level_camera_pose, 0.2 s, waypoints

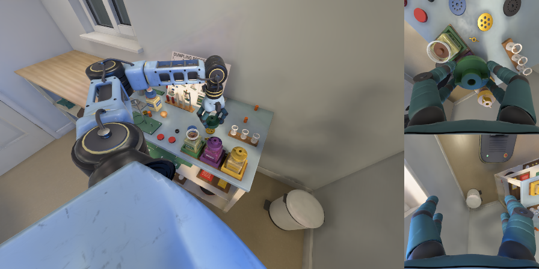R 440 221 -130, 0 100 0, -67 0 74, 112, tips 19 -66 131, 19 66 131, -19 66 131, -19 -66 131. L 42 426 410, 1 100 0, 92 -1 39, 49, tips 19 32 130, 19 -33 131, -19 -33 131, -19 33 131. Base. Head 48 52. Camera 634, 0 79 62, 100 0 0
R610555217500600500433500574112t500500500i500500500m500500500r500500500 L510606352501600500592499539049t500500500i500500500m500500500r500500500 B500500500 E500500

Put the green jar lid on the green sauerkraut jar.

R610555218 L504609351500600500582500558034t500478495i500537487m500537487r500464488
